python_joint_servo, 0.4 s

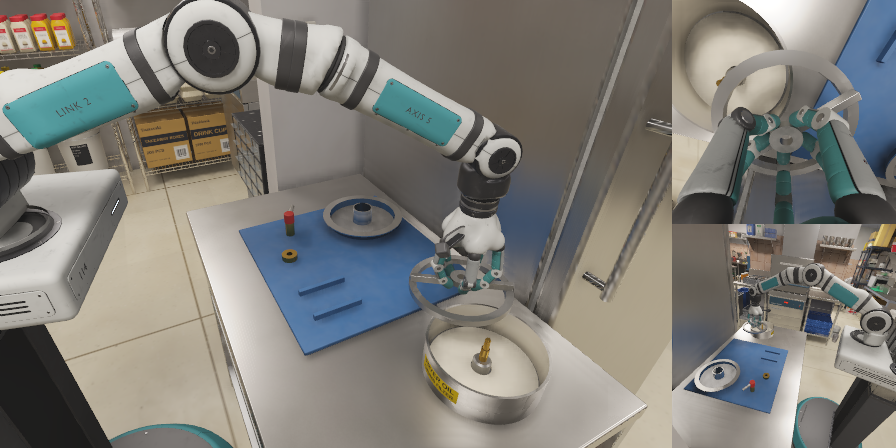R joints 4 61 57 0 62 -73, 765 -41 952, 0 1 -100, 35 94 0, 33, tips 0 -21 146, 23 -8 147, 16 21 148, -16 20 147, -21 -8 147. Torso joints 762. Base. Camera 422 -547 1435, 17 82 -54, 98 -21 0
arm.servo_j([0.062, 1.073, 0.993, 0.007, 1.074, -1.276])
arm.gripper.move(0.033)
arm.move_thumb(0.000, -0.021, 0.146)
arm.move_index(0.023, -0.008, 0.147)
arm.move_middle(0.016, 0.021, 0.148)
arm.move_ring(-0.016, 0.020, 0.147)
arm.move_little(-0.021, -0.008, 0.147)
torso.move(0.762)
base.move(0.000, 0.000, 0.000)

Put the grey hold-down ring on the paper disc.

arm.servo_j([0.184, 1.141, 0.878, 0.005, 1.121, -1.609])
arm.gripper.move(0.019)
arm.move_thumb(0.000, 0.002, 0.132)
arm.move_index(-0.011, 0.002, 0.125)
arm.move_middle(-0.006, -0.009, 0.124)
arm.move_ring(0.008, -0.008, 0.124)
arm.move_little(0.009, 0.004, 0.125)
